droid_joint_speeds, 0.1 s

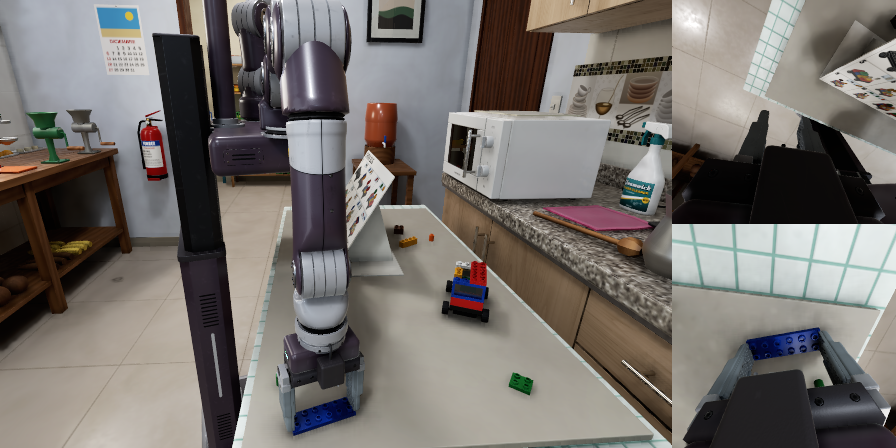R joints 99 69 19 84 0 8 -10, 2 -568 831, 0 0 -100, -100 -2 0, 89. L joints 40 -5 33 119 0 33 -41, 265 360 1139, 0 0 -100, -2 -100 0, 40. Torso joints 865. Base. Camera -119 -949 1262, 32 88 -34, 94 -34 1

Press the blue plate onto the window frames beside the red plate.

[0.00, 0.00, 0.00, 0.00, 0.00, 0.00, 0.00, 0.16, 0.00, 0.00, 0.00, 0.00, 0.00, 0.00, 0.00, 0.58, 0.000, 0.000, 0.000, 0.00]
